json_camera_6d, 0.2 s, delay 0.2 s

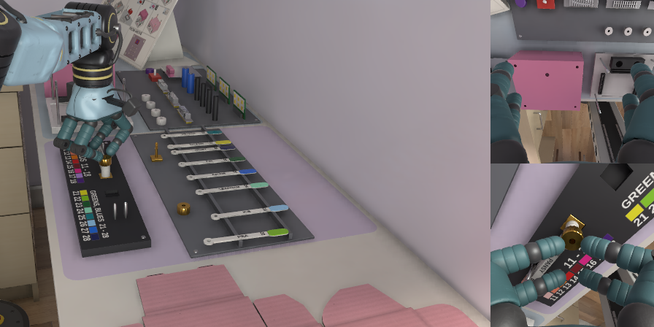R -247 -6 903, -7 90 43, -50 34 -80, 12, tips 19 -14 109, 19 15 109, -19 13 109, -19 -14 109. L -273 -400 1240, -8 90 43, 38 42 -82, 112, tips 19 66 131, 19 -66 131, -19 -66 131, -19 66 131. Base. Camera 1216, 8 -90 -43
{"right": {"position": [-0.247, -0.006, 0.903], "rotation": [0.862, 0.275, -0.426, -0.501, 0.339, -0.796], "gripper": 0.012, "thumb": [0.019, -0.014, 0.109], "index": [0.019, 0.015, 0.109], "middle": [-0.019, 0.013, 0.109], "ring": [-0.019, -0.014, 0.109]}, "left": {"position": [-0.273, -0.400, 1.240], "rotation": [0.921, -0.096, 0.378, 0.382, 0.424, -0.821], "gripper": 0.112, "thumb": [0.019, 0.066, 0.131], "index": [0.019, -0.066, 0.131], "middle": [-0.019, -0.066, 0.131], "ring": [-0.019, 0.066, 0.131]}, "base": [0.000, 0.000, 0.000]}

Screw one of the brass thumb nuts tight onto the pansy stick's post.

{"right": {"position": [-0.248, -0.006, 0.901], "rotation": [0.918, 0.232, -0.321, -0.389, 0.371, -0.843], "gripper": 0.010, "thumb": [0.019, -0.014, 0.109], "index": [0.019, 0.015, 0.109], "middle": [-0.019, 0.006, 0.109], "ring": [-0.019, -0.008, 0.110]}, "left": {"position": [-0.273, -0.400, 1.240], "rotation": [0.921, -0.096, 0.378, 0.382, 0.423, -0.822], "gripper": 0.112, "thumb": [0.019, 0.066, 0.131], "index": [0.019, -0.066, 0.131], "middle": [-0.019, -0.066, 0.131], "ring": [-0.019, 0.066, 0.131]}, "base": [0.000, 0.000, 0.000]}
